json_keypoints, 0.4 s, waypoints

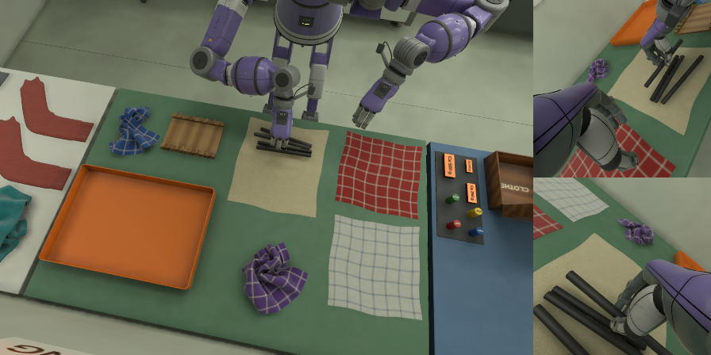R 484 -5 68, 0 0 -100, 100 4 0, 9, tips 16 33 124, 21 57 125, 4 56 126, -13 53 122. L 392 234 163, 0 1 -100, -86 50 0, 45, tips 15 -17 124, 21 -77 126, 4 -77 125, -12 -78 122. Base. Camera 992 16 971, -37 -5 -93, -18 98 2
{"right": {"points": [484.2, -4.3, 188.0, 469.8, -5.2, 68.1, 498.5, -3.9, 68.0], "thumb": [15.6, 32.6, 124.4], "index": [21.0, 57.0, 125.2], "middle": [3.6, 55.7, 125.5], "ring": [-12.8, 52.7, 121.9]}, "left": {"points": [392.0, 233.0, 282.8, 364.0, 250.1, 162.9, 420.2, 217.6, 162.8], "thumb": [15.4, -16.9, 124.5], "index": [20.9, -76.7, 125.6], "middle": [4.1, -76.9, 125.3], "ring": [-12.4, -77.7, 121.7]}, "base": [0.0, 0.0, 0.000]}

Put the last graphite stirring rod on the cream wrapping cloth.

{"right": {"points": [484.8, 7.0, 167.5, 474.7, 6.6, 47.5, 494.7, 6.9, 47.5], "thumb": [13.5, 46.9, 120.0], "index": [20.5, 49.0, 122.3], "middle": [3.8, 53.7, 124.8], "ring": [-12.0, 48.7, 120.0]}, "left": {"points": [392.0, 232.8, 283.3, 364.2, 249.7, 163.4, 420.1, 217.3, 163.2], "thumb": [15.3, -17.0, 124.5], "index": [20.9, -76.0, 125.6], "middle": [4.1, -76.2, 125.3], "ring": [-12.4, -77.5, 121.7]}}
